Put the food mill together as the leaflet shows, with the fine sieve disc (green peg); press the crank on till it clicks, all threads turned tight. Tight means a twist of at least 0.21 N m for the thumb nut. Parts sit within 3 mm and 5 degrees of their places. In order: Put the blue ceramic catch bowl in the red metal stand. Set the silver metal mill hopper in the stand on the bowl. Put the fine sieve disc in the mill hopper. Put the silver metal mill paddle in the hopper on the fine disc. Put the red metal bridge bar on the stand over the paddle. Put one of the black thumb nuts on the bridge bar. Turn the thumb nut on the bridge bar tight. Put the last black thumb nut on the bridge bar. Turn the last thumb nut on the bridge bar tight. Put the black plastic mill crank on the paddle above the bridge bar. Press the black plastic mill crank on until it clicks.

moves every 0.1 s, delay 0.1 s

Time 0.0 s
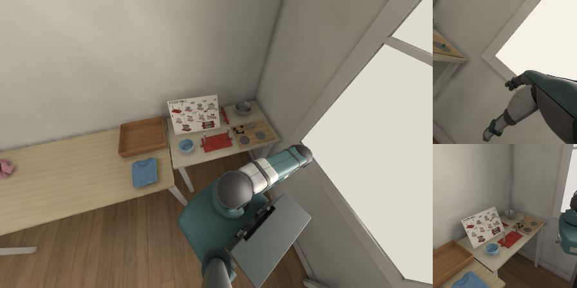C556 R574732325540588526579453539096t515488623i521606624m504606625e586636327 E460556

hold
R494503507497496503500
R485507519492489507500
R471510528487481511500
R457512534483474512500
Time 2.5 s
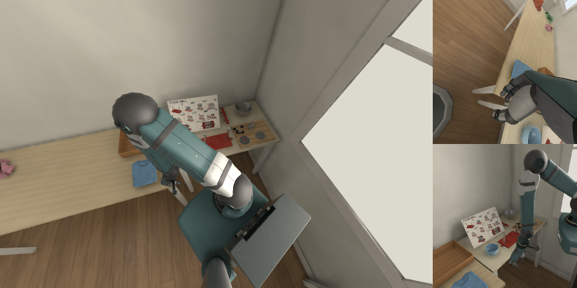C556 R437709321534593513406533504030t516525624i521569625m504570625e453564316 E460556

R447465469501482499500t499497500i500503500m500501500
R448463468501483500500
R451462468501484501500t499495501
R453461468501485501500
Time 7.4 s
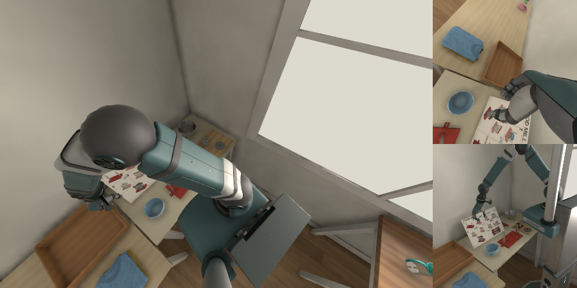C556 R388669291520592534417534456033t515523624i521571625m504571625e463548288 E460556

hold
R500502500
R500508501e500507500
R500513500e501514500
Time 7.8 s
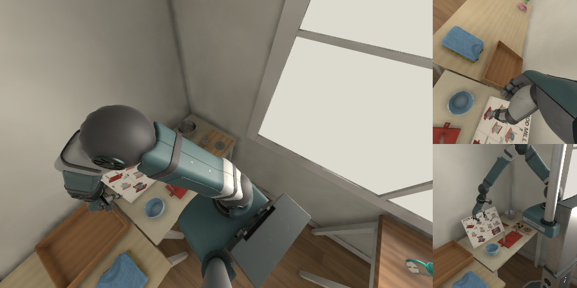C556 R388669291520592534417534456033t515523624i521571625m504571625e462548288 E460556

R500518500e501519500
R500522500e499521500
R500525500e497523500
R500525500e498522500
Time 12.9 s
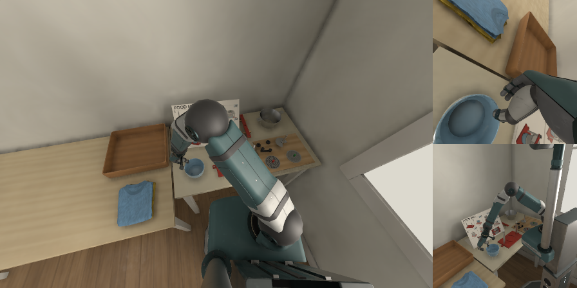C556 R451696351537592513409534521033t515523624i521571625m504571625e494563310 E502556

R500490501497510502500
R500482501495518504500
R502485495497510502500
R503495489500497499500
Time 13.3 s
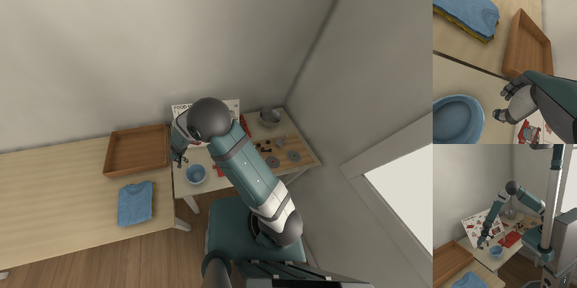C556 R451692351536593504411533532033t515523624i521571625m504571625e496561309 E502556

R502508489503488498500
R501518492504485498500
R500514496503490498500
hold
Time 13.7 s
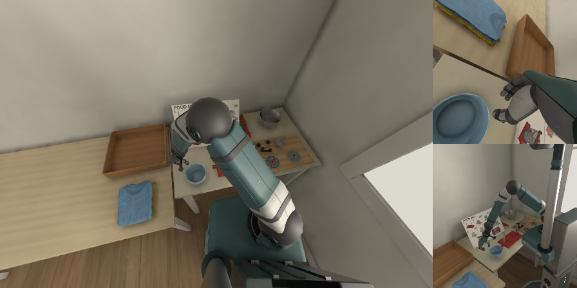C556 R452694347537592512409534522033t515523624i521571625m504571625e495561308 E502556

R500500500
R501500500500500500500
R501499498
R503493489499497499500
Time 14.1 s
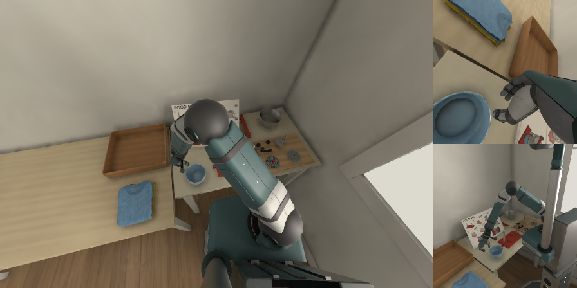C556 R452696347537592513408534519033t515523624i521571625m504571625e494561308 E502556

R505489479499495498500
R506498478500497500500
R505508483
R503509491500500501500
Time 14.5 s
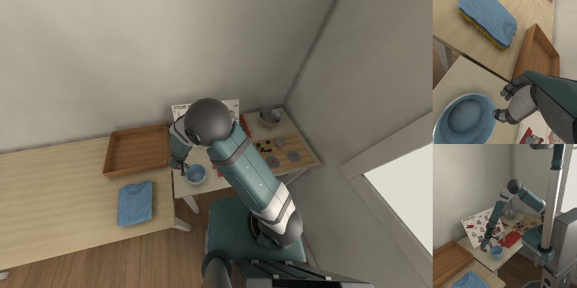C556 R454693340537592515408535515033t515523624i521571625m504571625e495558304 E502556

hold
hold
hold
R500509500t500505500i500496500m500496500
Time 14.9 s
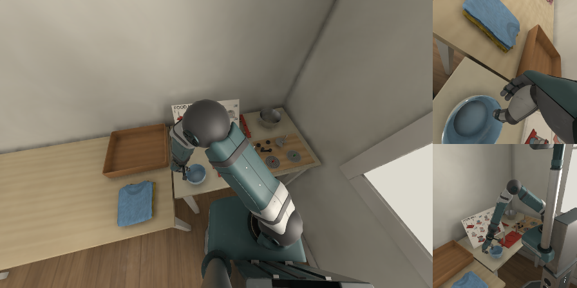C556 R455696338537592515407534515033t515523624i521571625m504571625e495559304 E502556

R500518500
R500521500t500505500m500496500
R500518500t500504500i500496500m500496500
R500515500m500496500
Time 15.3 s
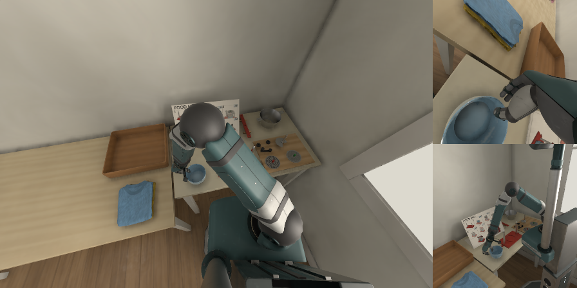C556 R455702338537592515407535515025t515527624i521568625m504567625e492563306 E502556

R500513500i500496500
R501508499t500504499i500498500m500499500
Rt500501500
Rt501506498i500497499m500498499
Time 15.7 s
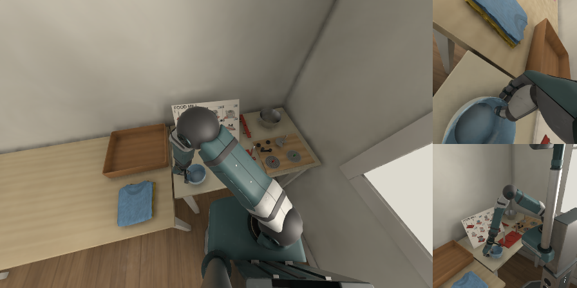C556 R455707338537592515407535515018t515531624i521564625m504563625e489567308 E502556

Rt500502500i500496500m500496500
Rt500502501
Ri500498501m500497501
R500500500t500503500i500496500m500496500
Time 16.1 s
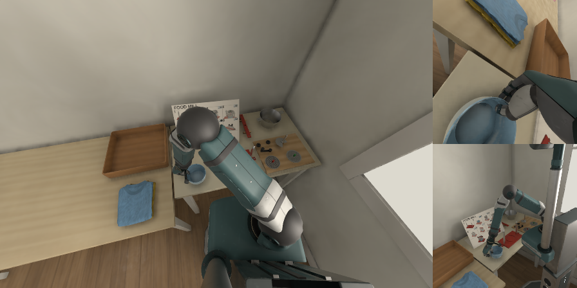C556 R455707337537592515407534515011t515534624i521560625m504560625e489567308 E502556

Rt500505500i500496500m500495500
Rt500505500i500495500m500495500
Rt500504500i500495500m500495500
Ri500495500m500495500
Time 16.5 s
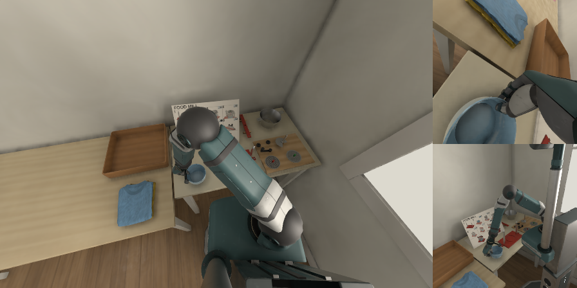C556 R455707338537592515407534515003t515538625i521556625m504555625e489567308 E502556

Rt500504499i500498499m500499499
Rt501512496i499494497m500498498
Rt502520492i499490495m500496497
Rt502520492i499489495m500494497
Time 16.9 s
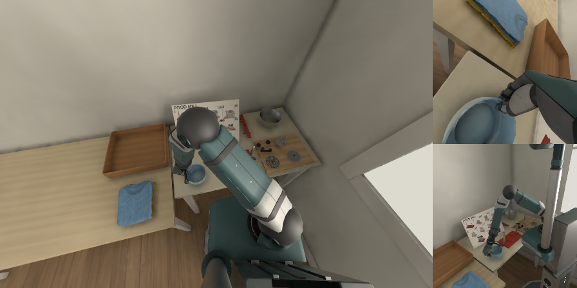C556 R455707337537592515407534515000t515539625i521554625m504554625e489567308 E502556

Ri499488495m500493497
hold
Rm501494497
hold
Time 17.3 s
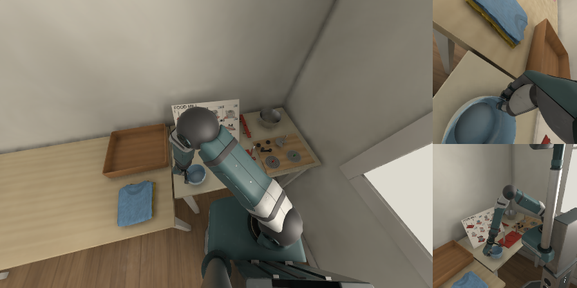C556 R455707337536592515407534515000t515540624i520554625m503553625e489567308 E502556

hold
hold
hold
R501499501
hold
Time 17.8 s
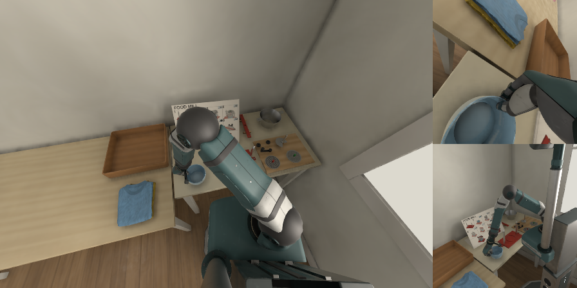C556 R455707337536592515407534515000t516540624i520554625m504553625e489567308 E502556

hold
R501486501
R502472501
R509462499500501500500
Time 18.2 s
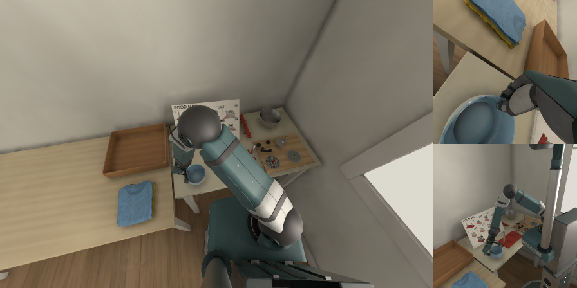C556 R455703337536592515407534515000t516540624i520554625m504553625e491565307 E502556

R518457498500502500500
R528455499500504500500
R537458500500506500500
R543462502500508500500
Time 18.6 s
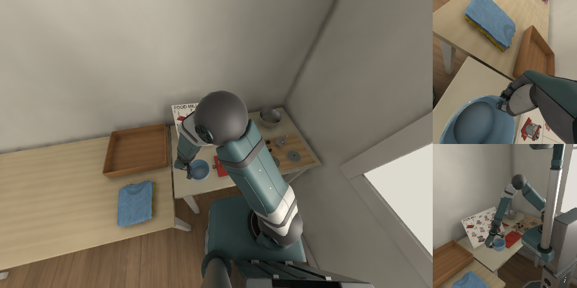C556 R464685337536592514408533520000t516540624i520554625m504553625e502551300 E502556

R546465504500510500500
R550469508500511499500
R552473511499513499500t500518493
R553478516499515499500
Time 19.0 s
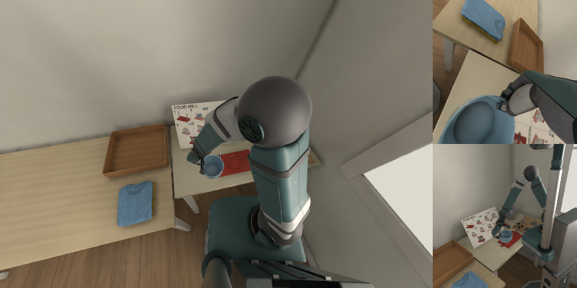C556 R483671338537592509412532533000t516540624i520554625m504553625e519539292 E502556

R555483520500516499500
R555489525500517499500
R554497530500518499500
R549508536499517499500
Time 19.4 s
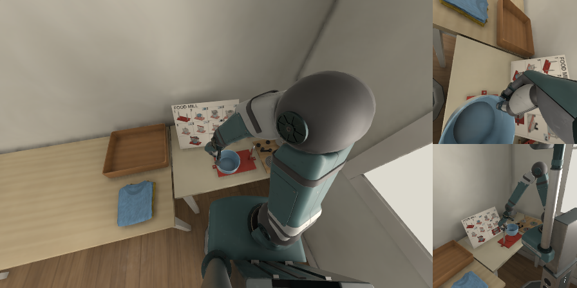C556 R504665345538592499422533554000t515540624i520554625m504553625e531535287 E502556

R543518540499515499500
R532529541500511499500
R521539538500507499500
R510547532
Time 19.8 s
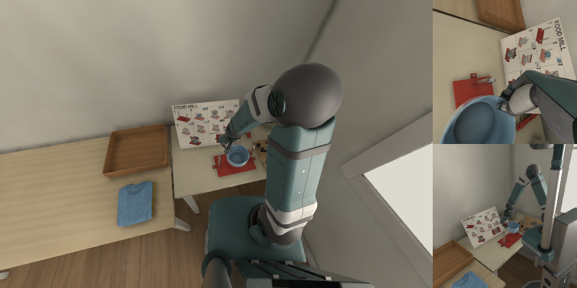C556 R519674360538592490435534568000t515540624i520554625m504553625e533540300 E502556

R502550526
R499545516
R499535508
R499520503
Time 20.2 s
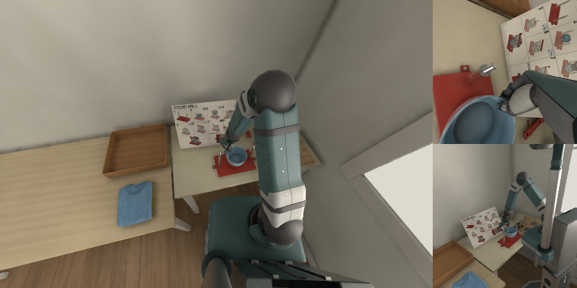C556 R520694369538592489436534569000t515540624i520554625m504553625e530553320 E502556

hold
hold
hold
R503502503499503500500
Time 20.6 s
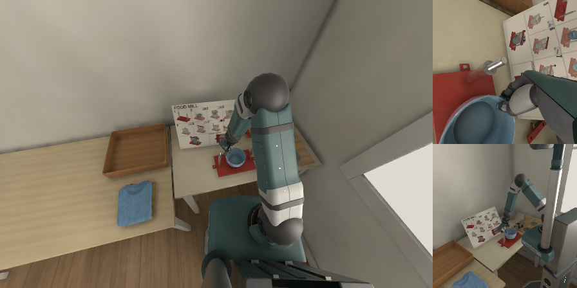C556 R519697370538592490436534569000t515540624i520554625m504553625e529557324 E502556

R504505506498506501500
R504505505
R502504501499502500500
R501505500
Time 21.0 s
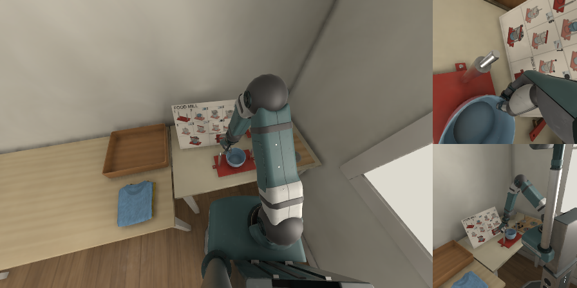C556 R520699371536592486439534572000t515540624i520554625m504553625e529559326 E502556

R501508500
R501511500
R501512500
R500507500
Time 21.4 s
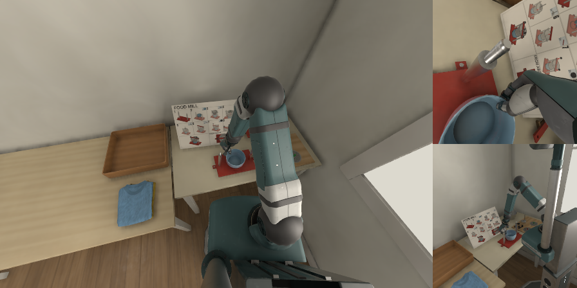C556 R520703371536592486440535572000t515540624i520554625m504553625e529561328 E502556

hold
hold
hold
R501500500t500509497i500494498m500497499
Rt499500500i500499500m500499500
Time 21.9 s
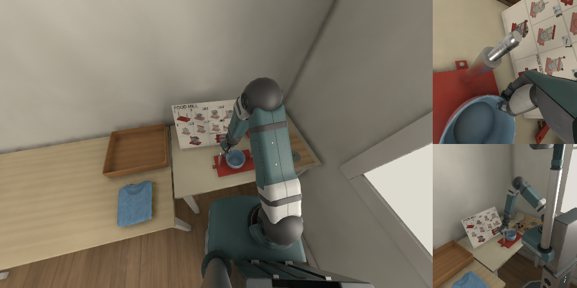C556 R520704371536592486440535572000t515540624i520554625m504553625e529563330 E502556

Rt500498500i500502500m500502500
Rt500496500i500504500m500505500
Rt500490500i500511500m500512500
Rt500489499i500511500m500511500
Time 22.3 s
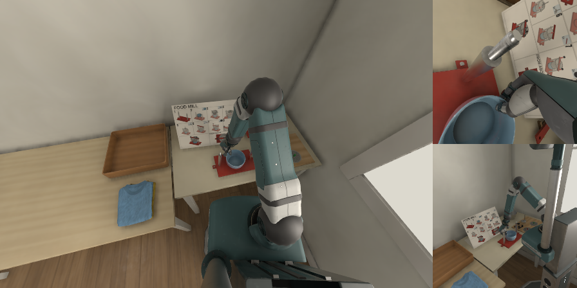C556 R521704371536592486440535572005t515536624i520557625m504556625e529563330 E502556

Rt500493500i500507500
Ri501502500
hold
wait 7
R500486499
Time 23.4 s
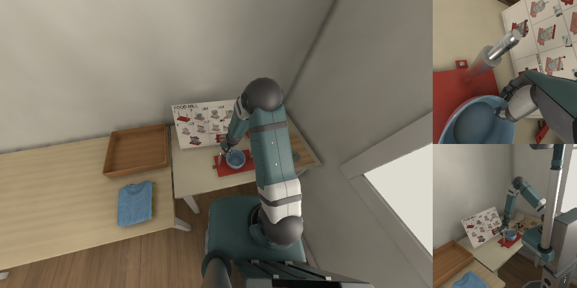C556 R521704371536592486440535572023t515528625i521566625m504566625e529563330 E502556

R501473500500501500500
R507469504499507502500
R516471510499516504500
R529477519498530507500
